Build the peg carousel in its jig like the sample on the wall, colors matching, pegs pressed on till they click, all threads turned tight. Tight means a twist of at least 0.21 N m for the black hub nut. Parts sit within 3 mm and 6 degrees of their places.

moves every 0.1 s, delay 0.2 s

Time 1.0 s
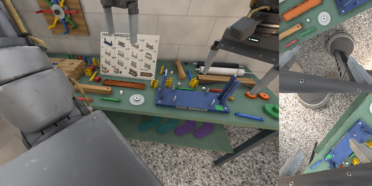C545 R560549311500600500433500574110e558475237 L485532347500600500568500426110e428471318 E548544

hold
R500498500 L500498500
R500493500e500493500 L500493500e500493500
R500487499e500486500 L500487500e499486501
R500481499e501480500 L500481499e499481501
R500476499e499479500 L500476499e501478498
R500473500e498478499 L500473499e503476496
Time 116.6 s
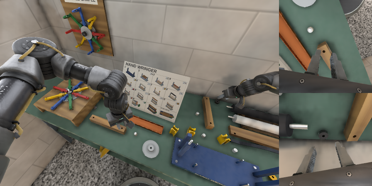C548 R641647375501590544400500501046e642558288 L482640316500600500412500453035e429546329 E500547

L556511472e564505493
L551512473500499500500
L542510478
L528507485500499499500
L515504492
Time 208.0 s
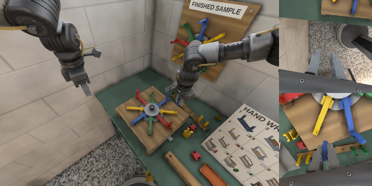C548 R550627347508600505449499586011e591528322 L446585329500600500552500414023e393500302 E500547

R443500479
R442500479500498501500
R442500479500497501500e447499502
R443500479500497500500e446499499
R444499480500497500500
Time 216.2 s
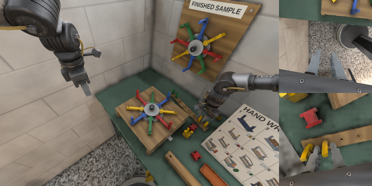C548 R595658340500600499454501589024e628551305 L446584329500600500552500414023e392500302 E500547

hold
hold
R500500500500500500476
hold
hold
hold
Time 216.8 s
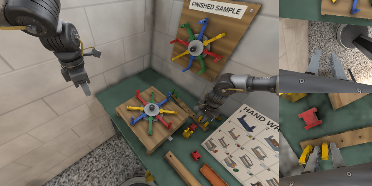C548 R595658340499600499454501589018e627551305 L446584329500600500552500414023e392500302 E500547

hold
hold
R500496500
R500489500
R498477500
R494463500501501499500
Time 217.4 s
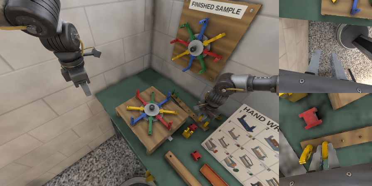C548 R595657340500600499454501589011e628551305 L446585329500600500552500414023e392500302 E500547

R484453501501502499500
R472449503500504500500e488467506
R459451504499507500500
R450458505499508500500
R444469506500509500500
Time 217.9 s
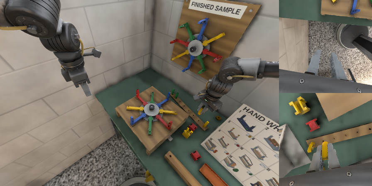C548 R586636341500600501459499591011e627539305 L446585329500600500552500414023e392500302 E500547

R442482506500509500500
R440492506500509500500
R440497506500510500500e451497524
R440499506500510500500
R440500506500510500500
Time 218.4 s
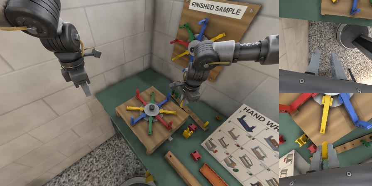C548 R552624344501600500477500597011e601530319 L446585329500600500552500414023e392500302 E500547

R440501506500510501500
R440500506500510501500
R440500505500509500500
R440500506501509500500
R439500506501510500500
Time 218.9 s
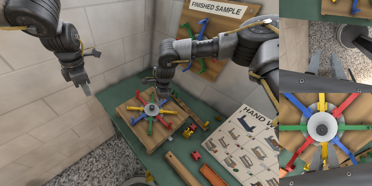C548 R520624348501600499495501600011e572532327 L446585329500600500552500414023e392500302 E500547

R440501506500510500500e440501496
R445504505500509501500e441499492
R451506505501508501500
R463509503501506500500
R479510502501503500500
